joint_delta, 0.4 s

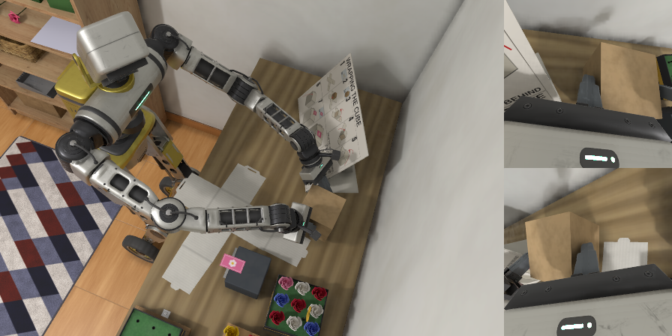R joints 78 10 -80 41 83 -50 26, 693 -50 117, 46 38 -80, 12 -92 -36, 0. L joints 58 11 -44 58 36 -57 21, 700 90 118, 65 -25 -72, -21 -97 14, 0. Torso joints 416. Base. Camera 661 -543 1290, -17 45 -88, 91 41 4

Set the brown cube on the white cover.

R501497504500504499497500 L502497501502507497497500
